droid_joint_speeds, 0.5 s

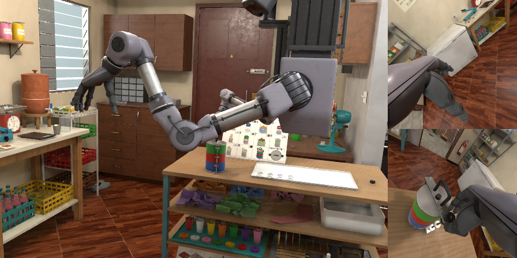R joints 41 46 59 72 -99 -74, 522 -558 969, 1 0 -100, 50 87 1, 32, tips 15 23 124, 22 70 125, 5 70 126, -11 40 66, -27 37 59. L joints 57 26 95 27 -115 2, 592 424 1214, 0 0 -100, -100 0 0, 96, tips 15 12 123, 26 -105 124, 5 -106 125, -16 -106 122, -40 -102 103. Torso joints 789. Base. Camera -90 1324 1357, 36 -91 -18, -93 -38 4

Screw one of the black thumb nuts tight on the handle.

[0.56, -0.19, -0.80, -0.52, -0.28, -0.87, 0.67, 0.000, 0.000, 0.000, 0.000, 0.000, 0.000, 0.000, 0.000, 0.000, 0.000, 0.000, 0.000, 0.000, 0.000, 0.000, 0.00, 0.00, 0.01, 0.00, 0.00, 0.00, 0.00, 0.000, 0.000, 0.000, 0.000, 0.000, 0.000, 0.000, 0.000, 0.000, 0.000, 0.000, 0.000, 0.000, 0.000, 0.000, 0.000, 0.000, 0.000, 0.000]
